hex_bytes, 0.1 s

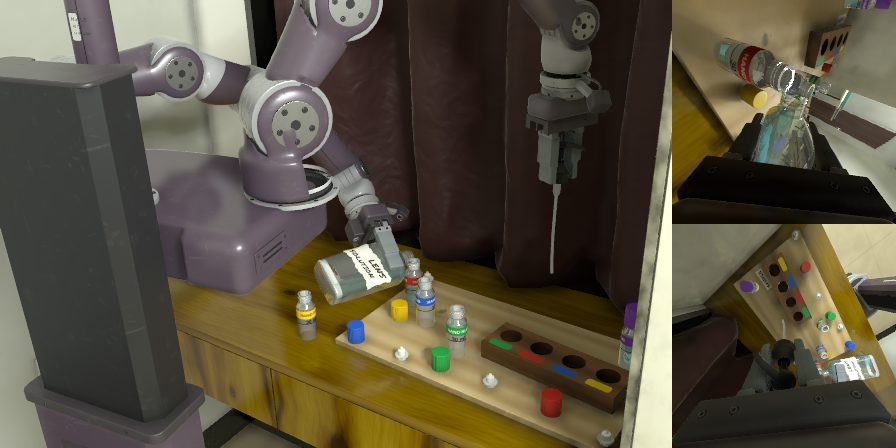R 312 430 1070, -1 100 -1, -89 -1 -45, 30. L 55 664 1209, 28 57 -78, 31 -82 -48, 56. Base. Camera 770, -3 42 91, 100 6 0

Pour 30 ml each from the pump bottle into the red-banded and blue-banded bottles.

800800800800800800BEE8038058007FF7F97CF81D800800800
